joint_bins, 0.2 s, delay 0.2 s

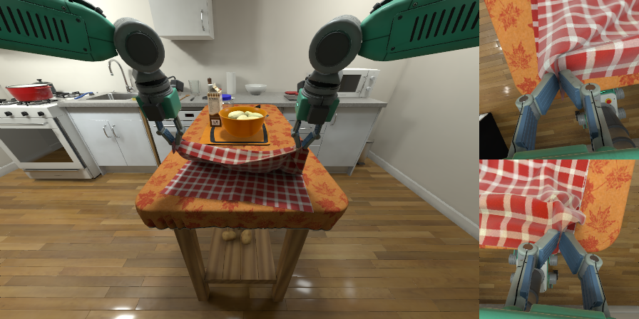R joints 139 26 57 100 -62 -72 69, 518 -164 1067, 25 -2 -97, -16 -99 -2, 3. L joints 138 27 56 97 -61 -71 55, 536 179 1067, 25 -1 -97, -2 -100 0, 3. Torso joints 228. Base. Head 0 32. Camera 134 1 1254, 85 0 -53, 0 -100 0

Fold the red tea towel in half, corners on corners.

140 130 133 123 119 127 115 0 143 128 132 126 120 128 132 0 128 128 128 128 128 128
